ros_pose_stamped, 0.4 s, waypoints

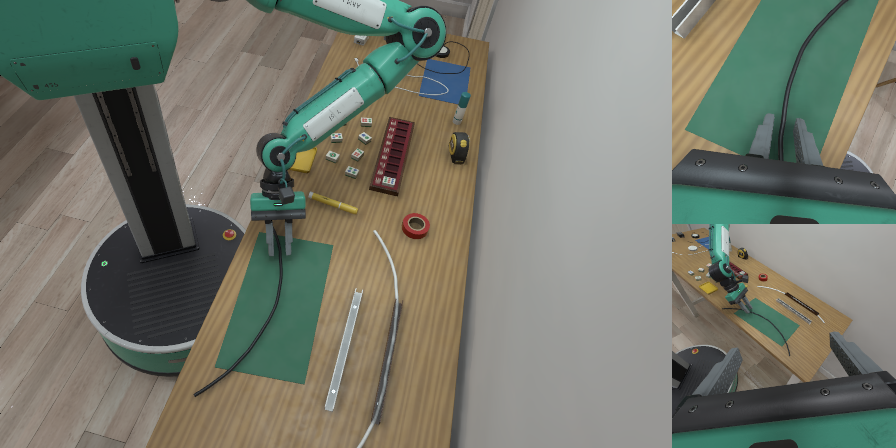R 578 -158 1224, -2 85 -53, 94 19 28, 110. L 395 266 825, 54 -13 -83, -23 -97 0, 25. Camera 978 116 1695, -56 26 -79, 34 94 8
right_pose: {position: {x: 0.5781, y: -0.1581, z: 1.2241}, orientation: {x: -0.499, y: -0.718, z: -0.393, w: 0.286}}
right_gripper: {position: 0.1100}
left_pose: {position: {x: 0.3948, y: 0.2664, z: 0.8251}, orientation: {x: 0.951, y: -0.111, z: 0.288, w: 0.033}}
left_gripper: {position: 0.0252}

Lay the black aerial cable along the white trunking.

right_pose: {position: {x: 0.5779, y: -0.1582, z: 1.2242}, orientation: {x: -0.498, y: -0.718, z: -0.394, w: 0.285}}
left_pose: {position: {x: 0.4000, y: 0.2650, z: 0.8167}, orientation: {x: 0.951, y: -0.111, z: 0.288, w: 0.034}}
